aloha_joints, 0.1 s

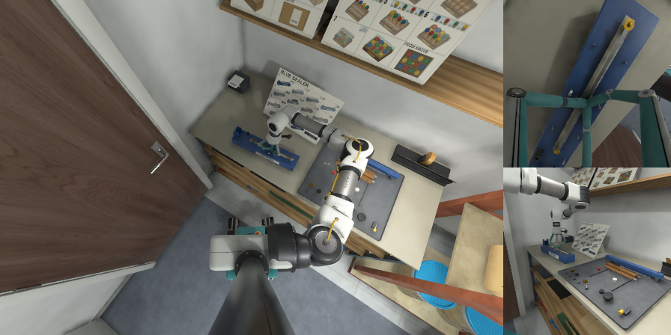R joints 82 37 -98 83 -94 75 78, 553 -131 55, -2 3 -100, -85 53 3, 0, tips 0 -7 166, 5 2 167, -5 2 167. Torso joints 404. Base. Camera 46 -9 1103, 36 -1 -93, -3 -100 0
[1.429, 0.652, -1.714, 1.449, -1.639, 1.313, 1.369, 0.00, 0.000, -0.007, 0.166, 0.005, 0.002, 0.167, -0.005, 0.002, 0.167, 0.404, 0.000, 0.000, 0.000]

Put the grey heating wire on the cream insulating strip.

[1.421, 0.650, -1.717, 1.444, -1.644, 1.304, 1.368, 0.00, 0.000, -0.002, 0.163, -0.003, -0.002, 0.162, 0.002, -0.001, 0.163, 0.404, 0.000, 0.000, 0.000]
